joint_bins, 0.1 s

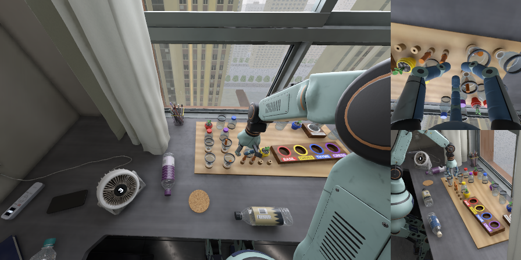R joints 2 13 113 1 43 -70, 411 -13 141, 0 0 -100, 39 92 0, 25, tips 0 -20 146, 18 10 146, -18 10 146. Torso joints 204. Base. Camera 55 212 691, 67 1 -74, 2 -100 0

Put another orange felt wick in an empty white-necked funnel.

132 130 127 129 127 134 46 128 128 128 128 128 128 128 128 128 128 128 128 128
